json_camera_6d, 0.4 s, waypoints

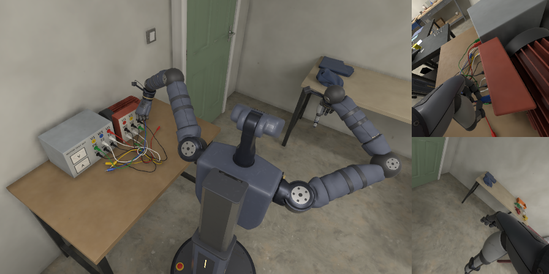R 521 -87 1189, -7 73 68, 49 -57 66, 96, tips 15 -12 123, 21 106 124, 4 106 125, -13 107 122, -28 104 102. L -376 -110 1512, -10 55 83, 40 -74 54, 0, tips 15 -39 106, 19 -53 107, 7 -44 66, -10 -42 58, -22 -42 53. Base. Camera 1107, 7 -73 -68
{"right": {"position": [0.521, -0.087, 1.189], "rotation": [-0.868, -0.378, 0.321, 0.491, -0.569, 0.660], "gripper": 0.096, "thumb": [0.015, -0.012, 0.123], "index": [0.021, 0.106, 0.124], "middle": [0.004, 0.106, 0.125], "ring": [-0.013, 0.107, 0.122], "little": [-0.028, 0.104, 0.102]}, "left": {"position": [-0.376, -0.110, 1.512], "rotation": [-0.911, -0.384, 0.150, 0.400, -0.738, 0.543], "gripper": 0.000, "thumb": [0.015, -0.039, 0.106], "index": [0.019, -0.053, 0.107], "middle": [0.007, -0.044, 0.066], "ring": [-0.010, -0.042, 0.058], "little": [-0.022, -0.042, 0.053]}, "base": [0.000, 0.000, 0.000]}

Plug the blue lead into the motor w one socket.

{"right": {"position": [0.521, -0.087, 1.189], "rotation": [-0.868, -0.378, 0.321, 0.491, -0.569, 0.660], "gripper": 0.096, "thumb": [0.015, -0.012, 0.123], "index": [0.021, 0.106, 0.124], "middle": [0.004, 0.106, 0.125], "ring": [-0.013, 0.107, 0.122], "little": [-0.028, 0.104, 0.102]}, "left": {"position": [-0.377, -0.110, 1.512], "rotation": [-0.910, -0.385, 0.155, 0.404, -0.736, 0.543], "gripper": 0.009, "thumb": [0.019, -0.030, 0.107], "index": [0.018, -0.064, 0.108], "middle": [0.006, -0.043, 0.073], "ring": [-0.010, -0.041, 0.065], "little": [-0.021, -0.040, 0.058]}, "base": [0.000, 0.000, 0.000]}
